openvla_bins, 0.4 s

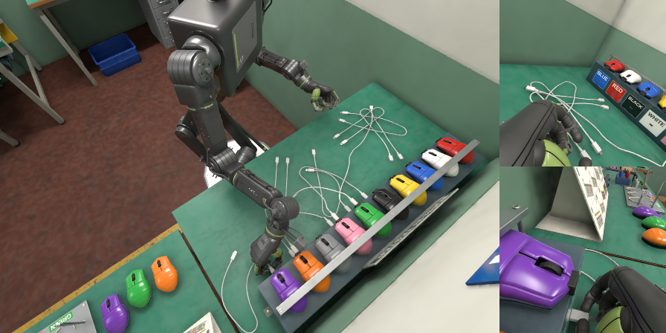R 68 321 758, 29 76 58, -87 46 -16, 1, tips 16 36 106, 18 59 109, 7 45 63, -10 43 56, -22 42 51. L 308 -219 969, 18 98 -1, -98 18 -4, 10, tips 17 -29 106, 17 -65 108, 6 -43 74, -10 -40 66, -21 -39 59. Base. Camera 855, -5 -48 -87

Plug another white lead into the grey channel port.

126 126 129 128 127 127 1 128 128 128 128 128 128 128 128 128 128 128 128 128 128 128 128 128 128 128 128 128 26 128 128 128 128 128 128 128 128 128 128 128 128 128 128 128 128 128 128
